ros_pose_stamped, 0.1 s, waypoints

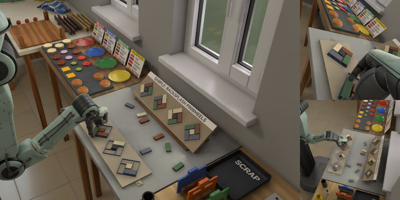R 385 81 29, -3 3 -100, 70 71 0, 29, tips 19 23 149, 20 88 149, 8 53 80, -13 50 71. Base. Camera 51 -879 930, 44 67 -60, 84 -53 1
pose: {position: {x: 0.3845, y: 0.0812, z: 0.0295}, orientation: {x: -0.381, y: -0.925, z: -0.006, w: 0.020}}
gripper: {position: 0.0285}
thumb: {thumb_x: 0.0189, thumb_y: 0.0229, thumb_z: 0.1486}
index: {index_x: 0.0195, index_y: 0.0881, index_z: 0.1495}
middle: {middle_x: 0.0082, middle_y: 0.0531, middle_z: 0.0801}
ring: {ring_x: -0.0131, ring_y: 0.0498, ring_z: 0.0715}
base: {forward: 0.0000, left: 0.0000, turn_left: 0.000}

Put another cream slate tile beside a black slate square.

pose: {position: {x: 0.3840, y: 0.0815, z: 0.0296}, orientation: {x: -0.381, y: -0.924, z: -0.005, w: 0.019}}
gripper: {position: 0.0330}
thumb: {thumb_x: 0.0189, thumb_y: 0.0199, thumb_z: 0.1486}
index: {index_x: 0.0195, index_y: 0.0911, index_z: 0.1495}
middle: {middle_x: 0.0082, middle_y: 0.0531, middle_z: 0.0821}
ring: {ring_x: -0.0131, ring_y: 0.0498, ring_z: 0.0735}
